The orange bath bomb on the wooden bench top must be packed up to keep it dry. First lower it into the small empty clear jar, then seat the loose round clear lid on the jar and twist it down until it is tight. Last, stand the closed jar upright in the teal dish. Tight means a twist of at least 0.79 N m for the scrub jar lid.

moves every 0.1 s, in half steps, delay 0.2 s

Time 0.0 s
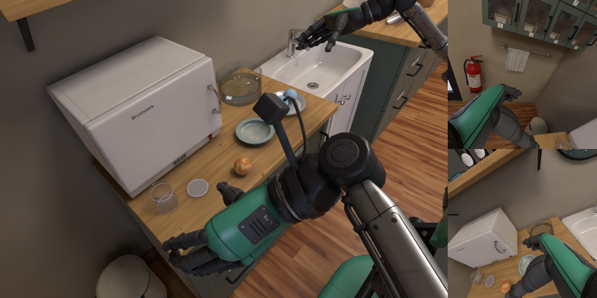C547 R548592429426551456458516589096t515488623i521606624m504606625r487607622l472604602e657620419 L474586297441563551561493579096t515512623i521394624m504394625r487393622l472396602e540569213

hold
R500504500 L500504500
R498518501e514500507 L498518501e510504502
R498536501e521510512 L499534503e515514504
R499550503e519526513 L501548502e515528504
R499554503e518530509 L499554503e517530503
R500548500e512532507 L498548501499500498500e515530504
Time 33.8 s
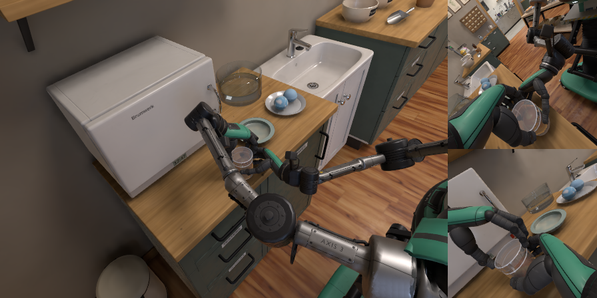C547 R491670391404529506507500600057t515511625i521584625m504584625r487583622l472578609e613673392 L490658391501600497411499454068t516495624i521412626m504411625r488418622l473416609e504623313

Lt500502500i500498500m500498500l501499500
Ll500499500
L500500500499474503500t499502500r500497500l501500500
L500502500499432503500r500494500l500497499e464514415
L502502499499406503500i500499500
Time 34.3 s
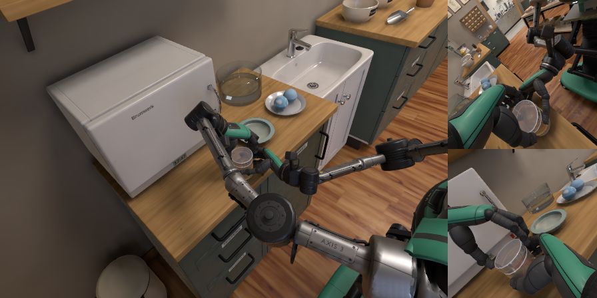C547 R491670391404529506506499600057t515511625i521584625m504584625r487583622l472578609e613673392 L490658391501600497411499454074t516498624i521409626m504408625r488413621l473412609e504623313

L504500498501400502500
L505500502502398504500l500499500
L504500503502398504500
L504498503502398504500
L502500504501400502500l500498500e498474486
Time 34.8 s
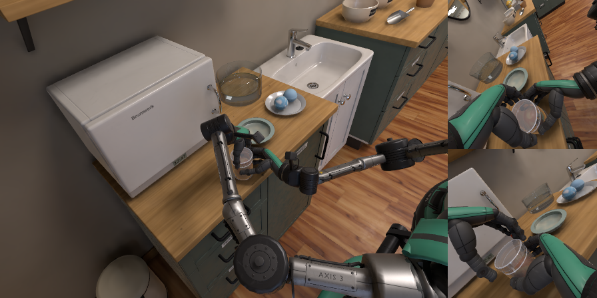C547 R491670391404529506506499600057t515511625i521584625m504584625r487583622l472578609e613673392 L490658392500600496471496404076t515499624i521408626m504408625r488407621l473409608e497625291

L500500504499400503500
L500500504500398504500l499498499
L500500504500398504500
L499498503500400504500e516484570
L496498502497424504500
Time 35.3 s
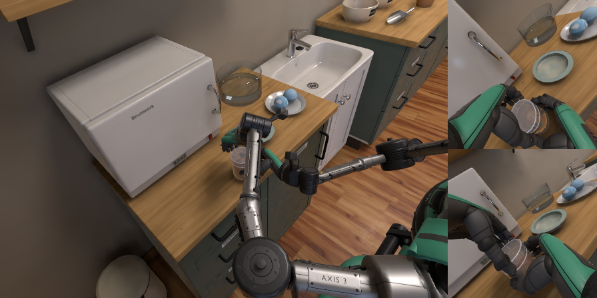C547 R491670391404529506506499600057t515511625i521584625m504584626r487583622l472578609e613673392 L491658393501600497560497420076t515499624i521408626m504408625r488407621l473408608e497619289

L498498501497464504500
hold
hold
Lt500499500i500499500r500501500l500501500
L503502501t500493500i500504500m500506500r500507500l500506501
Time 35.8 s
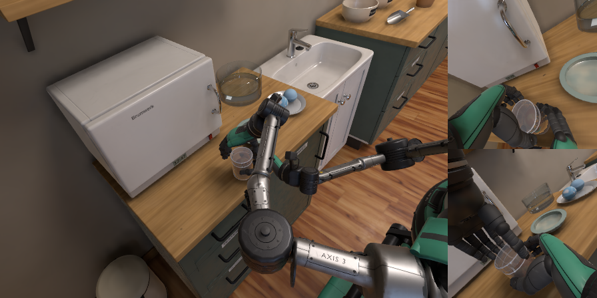C547 R491670391404529506506500600057t515511625i521584625m504584626r487583622l472578609e613673392 L490658393500600498592499462076t515499624i521408626m504408625r488407621l473409609e499617300

Lt500488500i500510500m500512500r500512500l499511500
L500502500t500488500i500510500m500512500r500512500l499507499
L500500500499506498500t500499500i500498500m501500500r500503500l499499498
L504500498501538497500t500483499i500504500m501503499r500498500l500493499
L505502496501570497500t501465494i500514499m501508498r500497500
